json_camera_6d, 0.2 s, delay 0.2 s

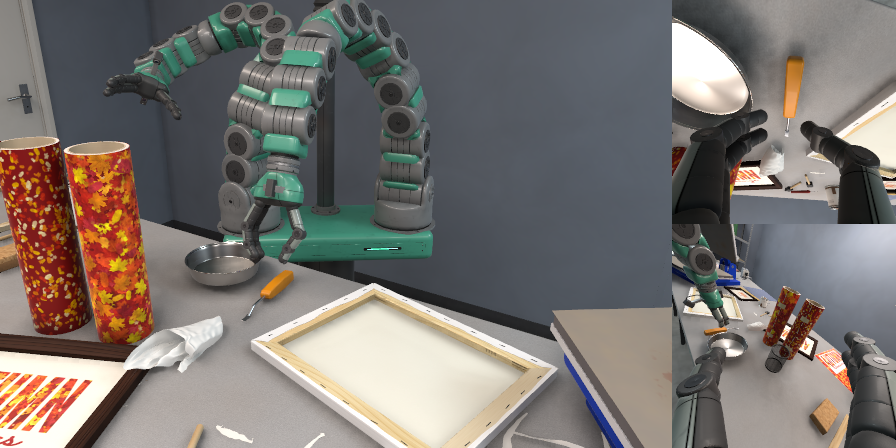R -423 -270 1150, 19 52 -83, -86 -32 -40, 126, tips 0 -75 146, 12 74 147, -12 74 147. L -120 53 960, -15 99 2, 92 14 -36, 36, tips 0 27 145, 12 -26 147, -12 -26 147. Camera 477, 1 -93 -36
{"right": {"position": [-0.423, -0.270, 1.150], "rotation": [0.472, -0.792, -0.386, -0.860, -0.318, -0.398], "gripper": 0.126, "thumb": [0.000, -0.075, 0.146], "index": [0.012, 0.074, 0.147], "middle": [-0.012, 0.074, 0.147]}, "left": {"position": [-0.120, 0.053, 0.960], "rotation": [0.355, 0.036, 0.934, 0.923, 0.144, -0.356], "gripper": 0.036, "thumb": [0.000, 0.027, 0.145], "index": [0.012, -0.026, 0.147], "middle": [-0.012, -0.026, 0.147]}}

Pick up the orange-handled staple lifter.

{"right": {"position": [-0.423, -0.270, 1.150], "rotation": [0.472, -0.792, -0.387, -0.860, -0.318, -0.398], "gripper": 0.126, "thumb": [0.000, -0.075, 0.146], "index": [0.012, 0.074, 0.147], "middle": [-0.012, 0.074, 0.147]}, "left": {"position": [-0.116, 0.069, 0.962], "rotation": [0.354, 0.036, 0.935, 0.924, 0.144, -0.355], "gripper": 0.022, "thumb": [0.000, 0.021, 0.144], "index": [0.012, -0.021, 0.146], "middle": [-0.012, -0.021, 0.146]}}
